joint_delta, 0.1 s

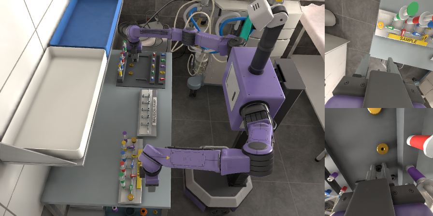R joints 75 41 111 38 -72 -106 -59, 633 -469 21, 0 0 -100, 100 -2 0, 19. L joints 153 55 15 93 -33 -88 40, 500 440 163, 0 0 -100, 5 -100 0, 50. Torso joints 768. Camera 496 864 1159, -3 -63 -78, -100 0 4

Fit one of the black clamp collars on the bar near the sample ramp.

R511530491588533460577481 L501501499501500500500500
